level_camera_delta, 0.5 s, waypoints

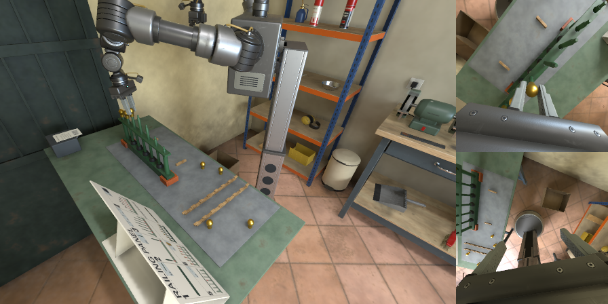R -144 203 1223, 0 100 0, 21 0 98, 110. L -409 452 889, 14 99 -3, -25 0 -97, 24. Base. Camera 710, 3 60 80, 100 -6 0

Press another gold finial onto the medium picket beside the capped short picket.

R500500500 L500514500500500500477 B499500500
